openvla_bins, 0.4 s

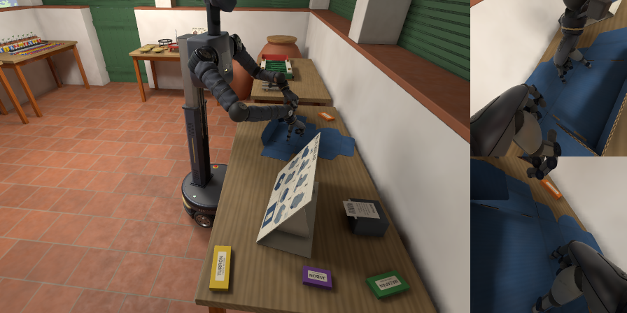R 356 -118 1506, 1 82 57, 87 -29 39, 61, tips 12 -5 125, 14 97 126, 7 44 69, -10 41 62, -21 40 56. L 349 -289 1610, 8 88 46, -58 -34 74, 28, tips 16 -17 107, 16 -77 107, 6 -43 74, -10 -40 66, -21 -39 59. Base. Camera 780, 0 -82 -57

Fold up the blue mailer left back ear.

128 128 128 128 128 128 159 127 129 128 128 129 128 128 128 129 128 128 129 128 128 128 191 143 143 131 158 150 74 128 128 128 128 128 128 128 128 128 128 128 128 128 128 128 128 128 128
